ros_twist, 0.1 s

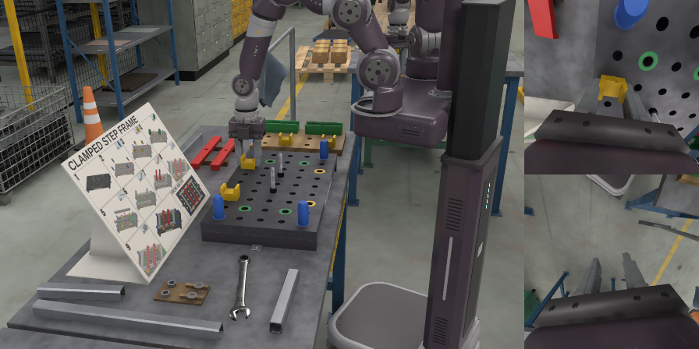R 232 -381 180, 0 0 -100, 75 66 0, 40. L 379 320 50, 0 0 -100, -93 -36 0, 41. Base. Camera -473 1485 643, 52 -75 -40, -83 -56 -3

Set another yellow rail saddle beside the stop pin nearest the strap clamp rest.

right_twist: {linear: {x: 0.000, y: 0.000, z: 0.000}, angular: {x: 0.00, y: 0.00, z: 0.00}}
right_gripper: {position: 0.040}
left_twist: {linear: {x: 0.000, y: 0.000, z: 0.000}, angular: {x: 0.00, y: 0.02, z: 0.04}}
left_gripper: {position: 0.055}
cmd_vel: {linear: {x: 0.000, y: 0.000}, angular: {z: 0.00}}
